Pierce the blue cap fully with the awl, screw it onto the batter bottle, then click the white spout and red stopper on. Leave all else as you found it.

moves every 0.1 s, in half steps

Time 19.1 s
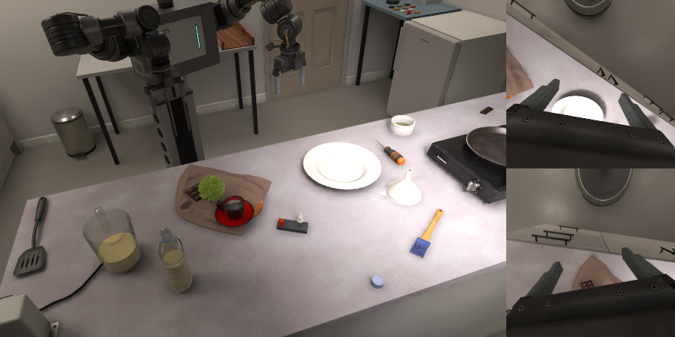C538 R417645534500600500579500562110e364570505 L526643551500600500578500562110e520563613

hold
R500500500500508500500e497492504 L500500500500508500500
R500500500500520500500e497482508 L500500500500520500500
R500498502500544500500e494464515 L500498500500544500500
R500500502500570500500e492444527 L500498502500570500500
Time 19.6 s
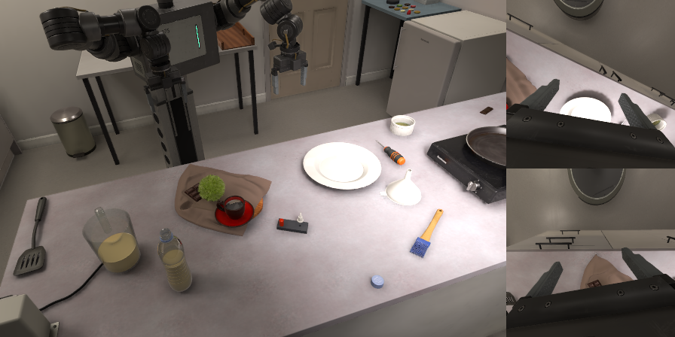C538 R417645534500600500587500549110e363566507 L526643551500600500587500549110e520562613

R500500502500592500500e491440531 L500500502500592500500
R500498500500604500500 L500500502500604500500e494492501
R500498500500608500500 L500498500500608500500
R500500498500610500500e498496502 L500500498500610500500e502500502
R500500498500610500500 L500502498500610500500e504504501
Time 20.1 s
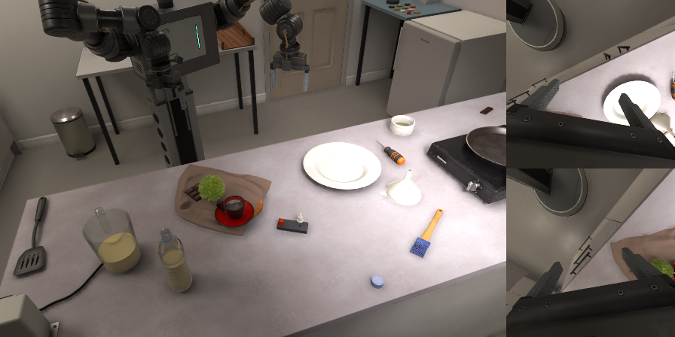C538 R417645534500600500593500462110e362558511 L526643551500600500593500463110e518559613

R500500500500610500500 L500502500500608500500
R500500502500610500500 L500500502500608500500e500500502
R498500502498608500500 L500498502500608500500e504504503
R498500500498608500500 L500498500500602500500
R500500500500610500500e498496502 L500500500500594500500e500500500
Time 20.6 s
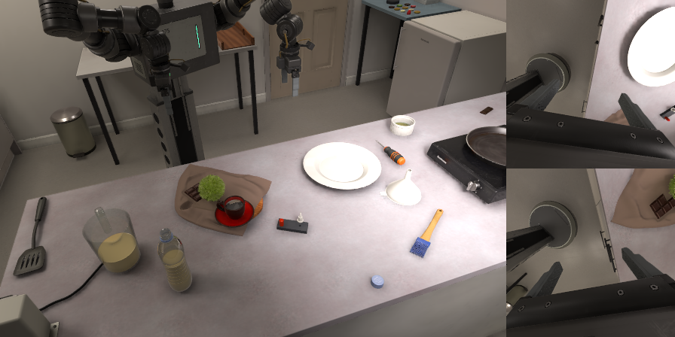C538 R417645534499600500512500401110e362558511 L526643551500600500516500401110e518559614

R500500500500602498500 L500500500500574500500
R500498500500592500500 L500500500500556500500e504504501
R500498502500574500500 L499496504497538493500
R500500502500556500500 L501494506493526483500
R509500508493540493500 L501490508488518472500
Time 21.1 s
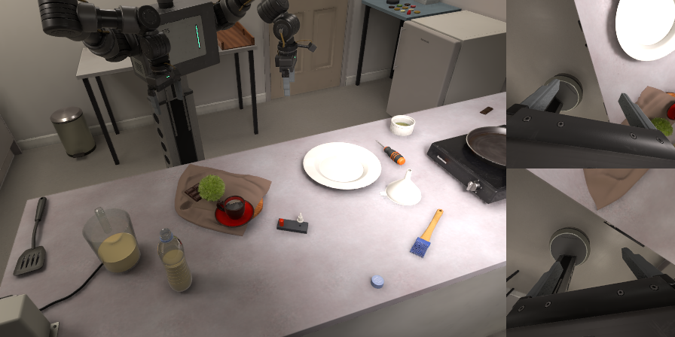C538 R417645534500600500447500416110e362558511 L526643552508600496475498403110e519558615

R523496518486528486500 L498488510485514467500
R536490528479518480500 L498486512483514467500
R546488532475514478500 L500486512483514467500
R553486523474514476500e563460536 L500488512485512467500
R558486507474514476500e564458545 L500488510485512467500
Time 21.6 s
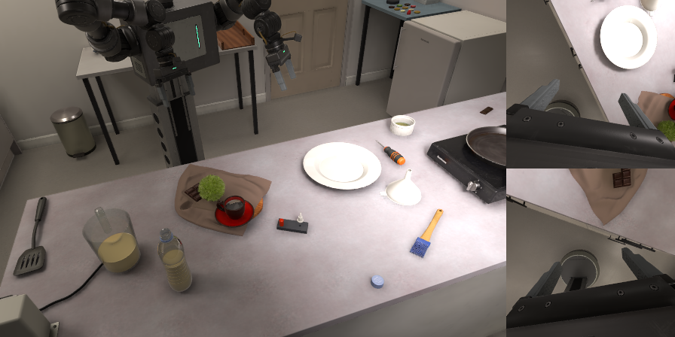C538 R428642539517596478433495426110e373551516 L526639555535592480463494407110e518551622

R557484485474512476500e557454550 L499486508485512467500
R554482466472512475500e548466540 L499484508485512467500
R550480451472512473500e539472537 L496484510485514467500
R548484443474512474500e535478534 L496486510485514467500
R544482438474514476500e536488526 L496484510485512467500
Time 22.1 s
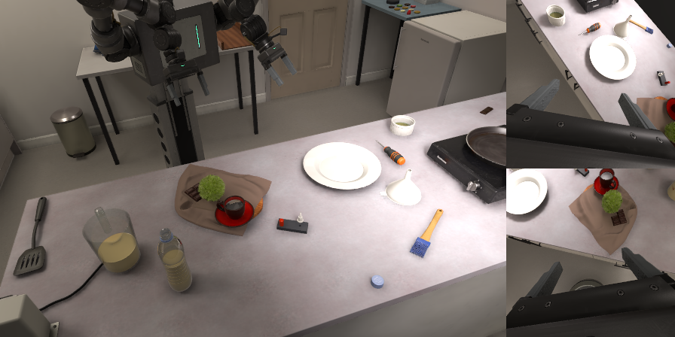C538 R441638529533582454424495435110e385543527 L526635557556574463450495413110e513546622

R543482434472514475500e540502517 L496484510485512465500
R541482432472514475500e545502521 L496484510485512465500
R542482430472514475500e548496528 L497484508487512470500e447492467
R540480429472512475500e549504524 L497486506490510476500e452494470
R537480433473512477500e546516514 L497490506493506483500
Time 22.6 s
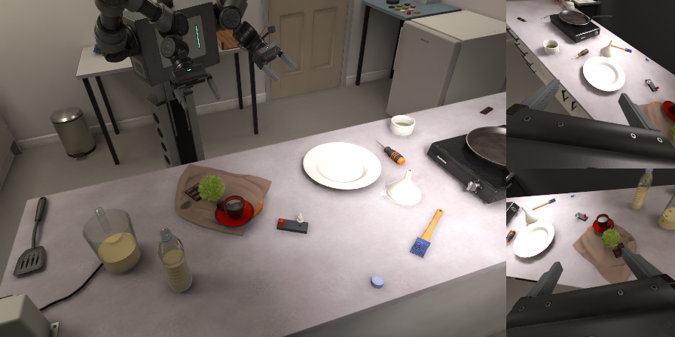C538 R451634513542562434417497445110e396543533 L525632559568554450441499419110e501543615

R531484446479510480500e539518506 L497496504495504491500
R522490463486506488500
R511496480491504492500
R503498492496502497500
hold
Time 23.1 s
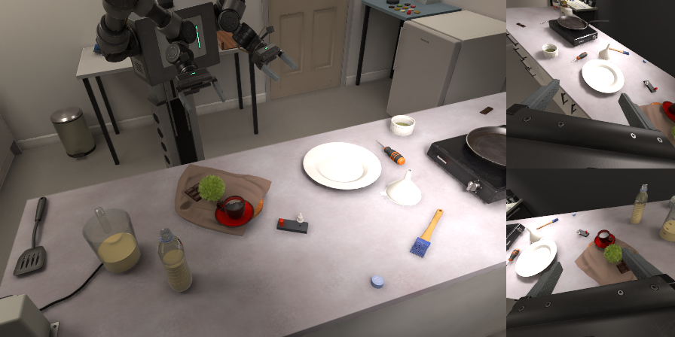C538 R456631505544550425414500449110e402546533 L525631559569550448440500420110e499543613

hold
hold
hold
hold
B503500504
B510500513
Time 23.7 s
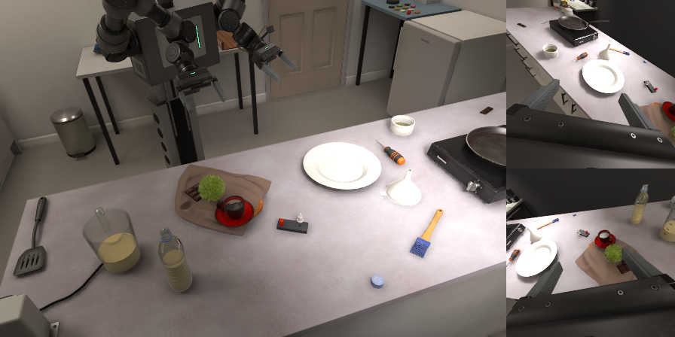C538 R456631505544550425414500449110e403546533 L525631560569550448440500420110e499543613

B520500526
L509504497 B530501538
R511506496 B539502549
R511504498 B547502559
L506502501 B552503565
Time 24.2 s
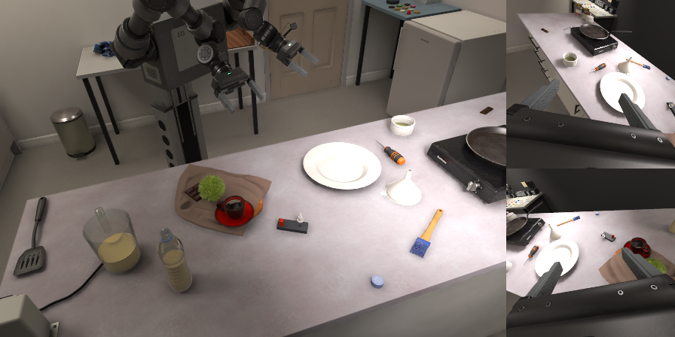C538 R495631502557550434424500435110e432546522 L552631568577550461455500410110e515543616

B556504571
R502498502 L501500504 B559504575
B561504575
R504500503 B560504574
B558504573
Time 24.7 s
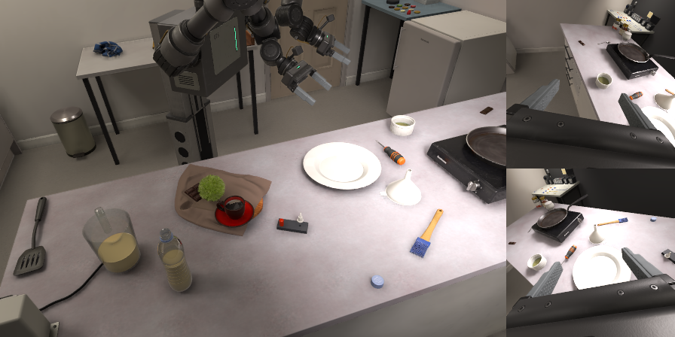C538 R549631511571550451443500418110e488546514 L588631590585550483480500402110e542543628

B553504567
B548503560
B540502548
L494496499 B532502539
R492496497 B523501529
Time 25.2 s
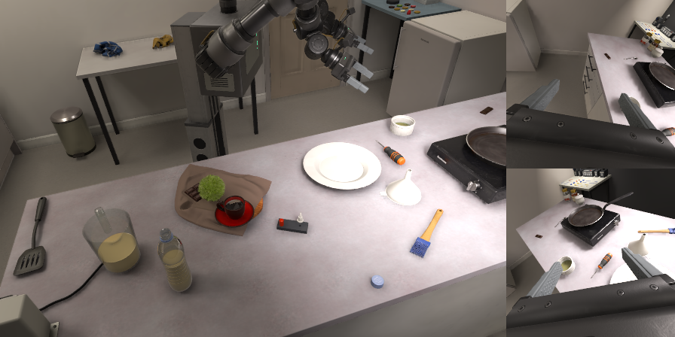C538 R594632530580550468463500407110e531546519 L614632616586550502502500400110e560543642

R494498497 L494496497 B512501515
R490496496 L492496497
hold
R492496499
hold
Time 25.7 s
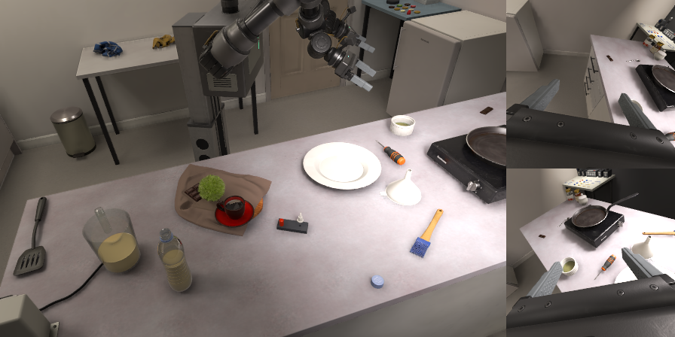C538 R595631531581550469465500407110e536546520 L615631617587550503503500400110e562543643

hold
hold
hold
hold
R496502489502500500500 L497500504501502504500 B500500500
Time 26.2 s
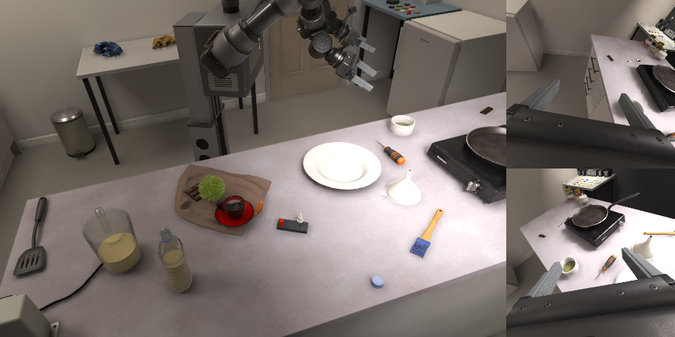C538 R596631531581550469465500406110e536546520 L615631617586550503504500400110e562543643

R496510477506500501496 L500502510503504509493
R493520454512500504500 L504506523503506517500
R489526431517500505492 L505508531504510525486
R484532410521500505500e444560319 L504508537505512531500e523510637
R480534400522500503488e421594297 L502508539506514535494e522524641
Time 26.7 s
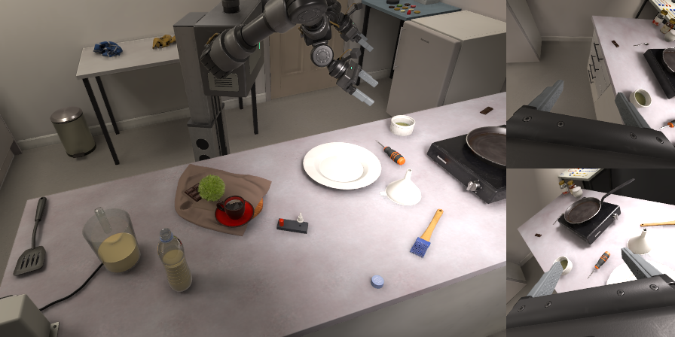C538 R594637516579557476464511407101e530553494 L616633624575566499496504400090e565543664

R479534393522502501500e398622301 L504508541506514535500e512528627
R481532390522504501496 L504508541506516535493e503524608
R482530388520508501500 L503508543506516535500e502530591
R479528389518508499496 L501506545506514535493e506536578
R481528394516510499500 L503508547509514534500
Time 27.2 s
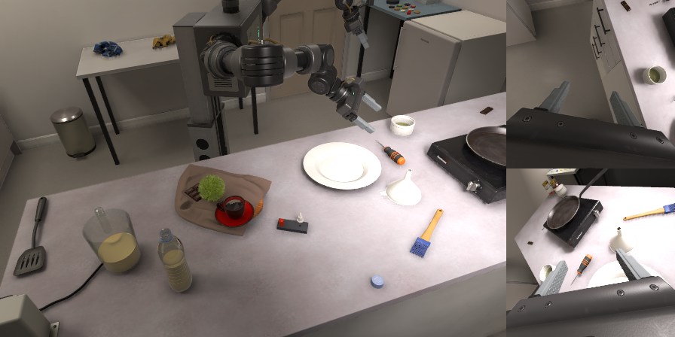C538 R589646487577561482459527413090e501580455 L617635635550586496481506402076e567551691

R481528390514512498496 L503508547508514536494
R482530388512514498500 L503506543506514535500
R482530388511516498496 L501504543507514533493
R482528388507518497500 L501504545507514533500
R480526387504518499496 L501506547506514535495
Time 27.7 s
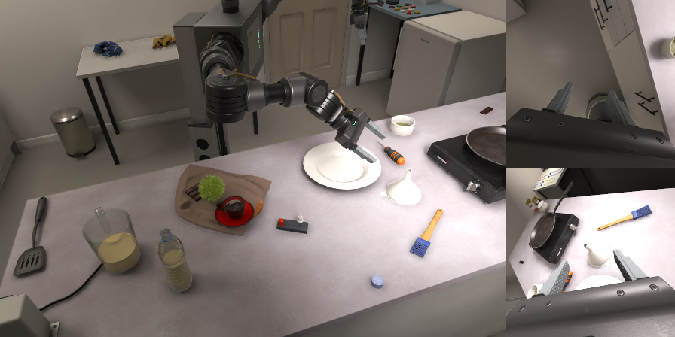C538 R584653458576562477448535422078e478596445 L617636647521598497467504406058e567555698

R479528389502520498500e457522493 L501506543507514533500
R480530385500522500497 L502504539507512530500
R480530383498524502500 L502500529505508521500
R478532383496526501496 L501500516502506512500
R478530385493526503500 L501500508501502506500
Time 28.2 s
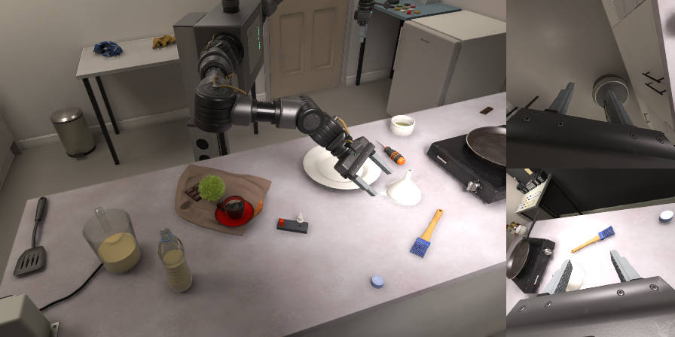C538 R579661429569562462433534434071e470601444 L618637654501600499459500409058e569556694

R478532387491526505496 L499500504502500502497
R480532387489528506500 L500500500502500500497
R478536387486528510496 L500500500
R478538387484530512500
R477542389482530513496
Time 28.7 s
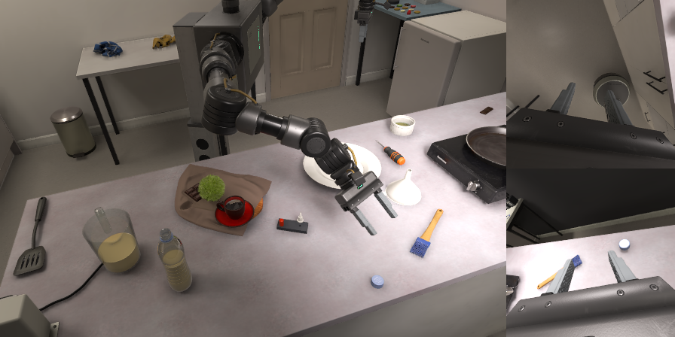C538 R573670399552561440417522449059e476603444 L618637654500600500459500409055e570555693

R477546393481530515500
R477552401481528517497
R481558418481526517500
R485562439481524515500
R491552466486518510500
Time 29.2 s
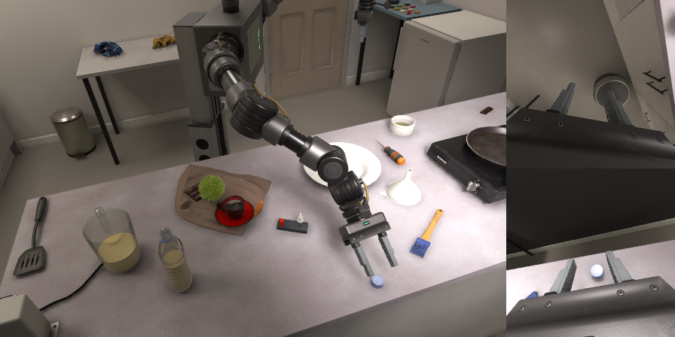C538 R567684378529555422405503468056e494609448 L618637654500600500459500409055e570555693

R498536489493510507500
hold
R499504504
R500500502
hold
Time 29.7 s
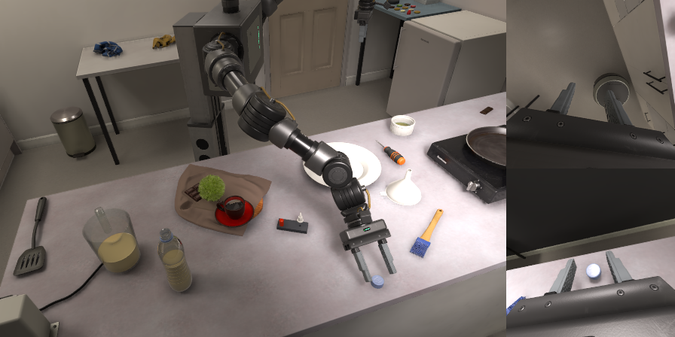C538 R567688377525554420405500470056e499613450 L618637654500600500459500409055e570555693

hold
hold
hold
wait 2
R500506502
R499514504
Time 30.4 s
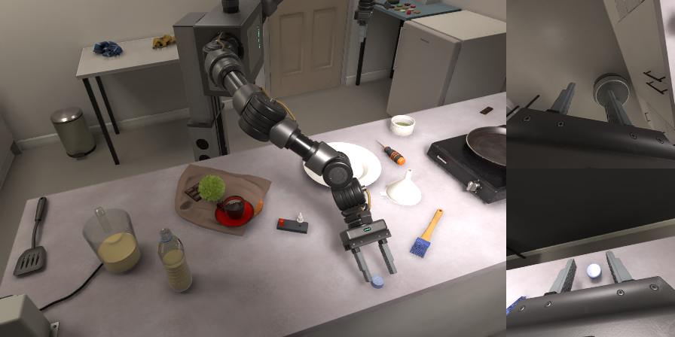C538 R567688377525554420405500470056e500613450 L618637654500600500459500409055e570555693

R499524504
R499528504
R499526504
R500520502
hold
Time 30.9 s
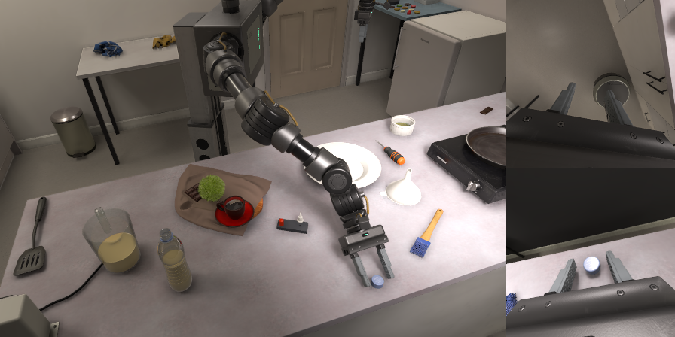C538 R567694378525554420405500470056e501617451 L618637654500600500459500409055e570555693

hold
hold
R500500500500500500470
hold
hold
hold
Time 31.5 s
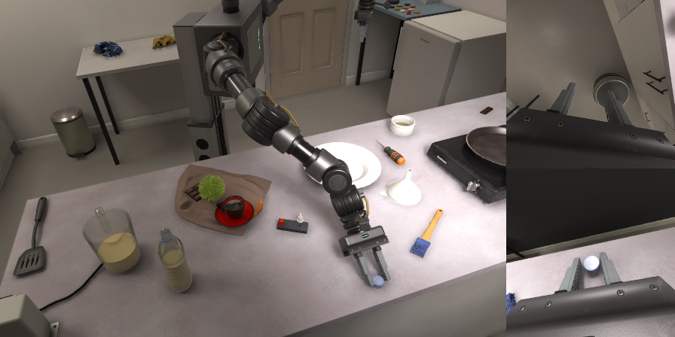C538 R567695378525554420405500470029e502617451 L618637654500600500459500409055e570555693

hold
hold
R498500502500500500497
hold
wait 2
R500490500
